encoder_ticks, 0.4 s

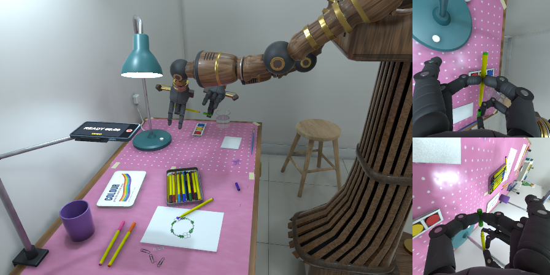R joints 20 -3 67 53 -76 -103, 603 -16 121, 19 81 -55, -19 58 79, 2, tips 0 -12 129, 23 84 142, 0 7 131, -23 84 142. L joints 45 -12 39 20 -69 92, 723 -12 146, 21 -49 -85, -8 -87 49, 2, tips 0 13 130, 23 -78 145, 0 -7 130, -23 -88 141. Torso joints 864. Camera 386 1080 625, 18 -86 -48, -98 -19 -4
2271,2008,2812,2651,1181,872,2,0,-12,129,23,84,142,0,7,131,-23,84,142,2562,1910,2497,2278,1262,3091,2,0,13,130,23,-78,145,0,-7,130,-23,-88,141,864

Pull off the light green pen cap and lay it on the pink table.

2267,2009,2816,2652,1180,872,0,0,1,120,23,79,145,0,-13,116,-23,79,145,2561,1910,2498,2278,1262,3091,0,0,0,121,23,-78,145,0,12,116,-23,-89,140,864
